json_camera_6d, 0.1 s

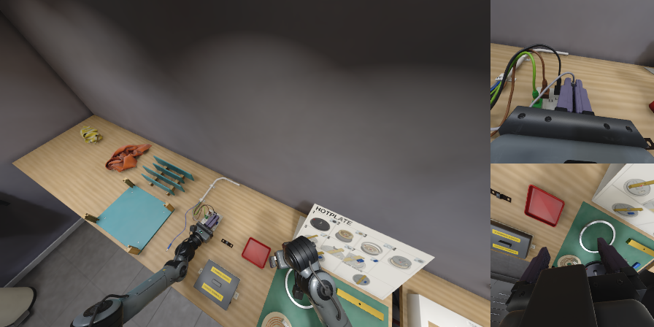R 149 363 609, 0 59 81, 99 -12 8, 94. L -157 289 871, 55 -54 64, 83 46 -33, 8. Base. Camera 918, 0 -59 -81
{"right": {"position": [0.149, 0.363, 0.609], "rotation": [-0.144, -0.801, 0.581, 0.990, -0.116, 0.085], "gripper": 0.094}, "left": {"position": [-0.157, 0.289, 0.871], "rotation": [0.112, -0.709, -0.696, 0.826, 0.455, -0.331], "gripper": 0.008}, "base": [0.000, 0.000, 0.000]}

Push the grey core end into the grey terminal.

{"right": {"position": [0.149, 0.363, 0.609], "rotation": [-0.144, -0.801, 0.581, 0.990, -0.116, 0.085], "gripper": 0.094}, "left": {"position": [-0.157, 0.288, 0.871], "rotation": [0.113, -0.709, -0.696, 0.826, 0.457, -0.331], "gripper": 0.018}, "base": [0.000, 0.000, 0.000]}
